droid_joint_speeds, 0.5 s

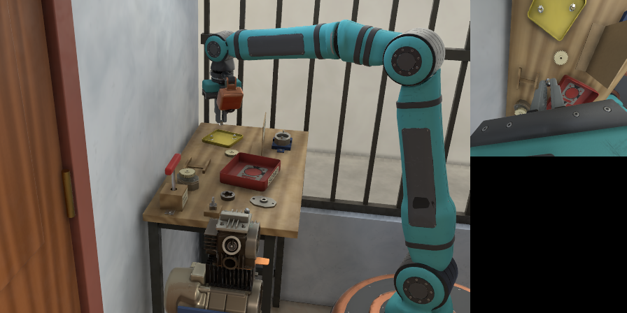R joints 33 8 93 0 79 -142, 629 -373 138, 0 -1 -100, -95 -33 0, 9. Base. Camera 590 1138 712, 0 -91 -42, -100 -1 3

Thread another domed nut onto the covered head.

[-0.40, -0.22, 0.20, -0.02, 0.02, -0.30, 1.00, 0.000, 0.000, 0.000]
